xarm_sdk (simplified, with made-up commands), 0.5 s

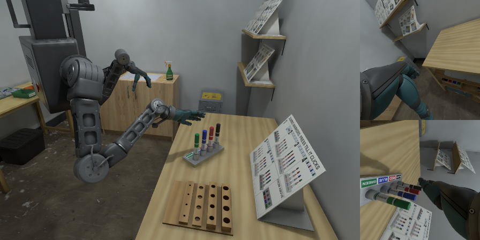R 440 -437 199, 33 -80 -50, 92 39 -1, 30, tips 57 103 75, 26 144 97, 4 152 103, -17 143 99. L 454 70 270, 0 0 -100, -100 0 0, 96, tips 15 12 123, 21 -106 124, 4 -106 125, -13 -107 122. Camera -189 -1026 669, 59 67 -44, 76 -65 2
right.set_servo_cartesian([440.4, -436.6, 199.0, -179.0, 60.3, 113.8])
right.set_gripper_position(265)
right.move_thumb(56.7, 103.1, 74.8)
right.move_index(26.4, 143.7, 96.9)
right.move_middle(4.1, 152.3, 102.5)
right.move_ring(-17.5, 143.5, 98.8)
left.set_servo_cartesian([453.8, 69.7, 270.2, 180.0, 0.0, -90.0])
left.set_gripper_position(850)
left.move_thumb(15.1, 12.0, 123.1)
left.move_index(21.1, -105.7, 124.2)
left.move_middle(4.0, -106.2, 125.3)
left.move_ring(-12.5, -106.9, 121.5)

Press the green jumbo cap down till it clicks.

right.set_servo_cartesian([442.2, -447.8, 179.1, -188.0, 43.6, 81.2])
right.set_gripper_position(262)
right.move_thumb(57.2, 103.6, 74.8)
right.move_index(26.5, 143.8, 96.7)
right.move_middle(4.1, 153.0, 101.5)
right.move_ring(-17.2, 144.5, 97.6)
left.set_servo_cartesian([454.3, 70.0, 270.4, 180.0, 0.0, -89.9])
